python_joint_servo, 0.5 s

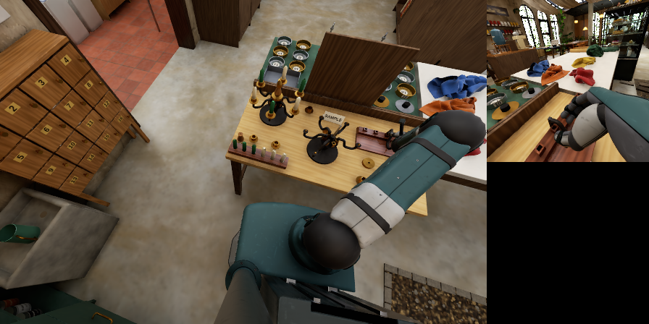R joints 41 65 83 -22 63, 635 -447 123, 71 9 -70, 7 -100 -6, 25, tips 15 27 124, 23 67 126, 7 66 126. Torso joints 736. Base. Camera 1 183 886, 43 8 -90, 17 -98 0
arm.servo_j([0.711, 1.139, 1.452, -0.384, 1.093])
arm.gripper.move(0.025)
arm.move_thumb(0.015, 0.027, 0.124)
arm.move_index(0.023, 0.067, 0.126)
arm.move_middle(0.007, 0.066, 0.126)
torso.move(0.736)
base.move(0.000, 0.000, 0.000)

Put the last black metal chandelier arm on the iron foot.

arm.servo_j([0.713, 1.343, 1.108, -0.247, 1.095])
arm.move_thumb(0.015, 0.026, 0.124)
arm.move_index(0.023, 0.067, 0.125)
